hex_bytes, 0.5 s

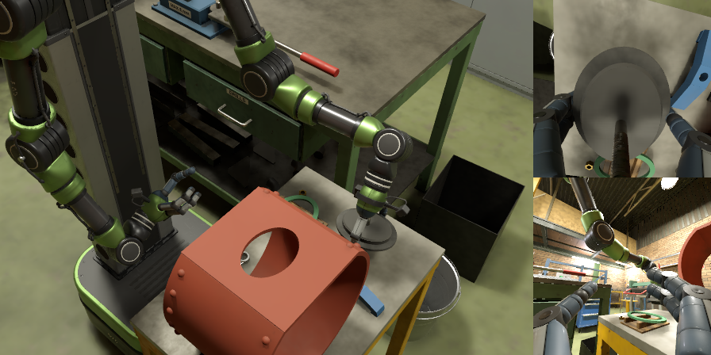R -178 1060 972, 79 -58 19, 15 -11 -98, 68, tips 0 -43 145, 12 42 146, -12 42 146. L 246 1097 853, 1 100 -2, -56 -1 -83, 105, tips 0 61 145, 12 -61 147, -12 -61 147. Base. Camera 1169, 1 73 68, 100 -1 0

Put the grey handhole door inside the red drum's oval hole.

80080080080080080075B8008008008008008008008008003EF7816807A8919958490800800800800800800800800800800800800
